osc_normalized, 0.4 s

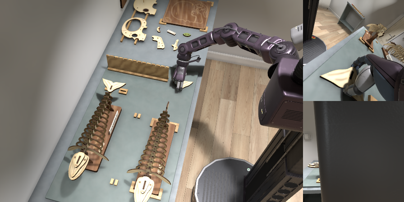R 450 -321 27, 0 0 -100, 8 100 0, 52, tips 13 7 104, 21 71 105, 6 72 104, -9 34 51, -17 33 46. Base. Camera 402 703 1289, 12 -57 -81, -98 -21 0

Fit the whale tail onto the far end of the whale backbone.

[0.001, -0.002, 0.052, 0.000, 0.000, 0.000, 0.08, 0.000, 0.000, 0.000, 0.000, 0.000, 0.000, 0.000, 0.000, 0.000, 0.001, -0.001, -0.016, -0.002, 0.007, -0.011, 0.000, 0.000, 0.000]
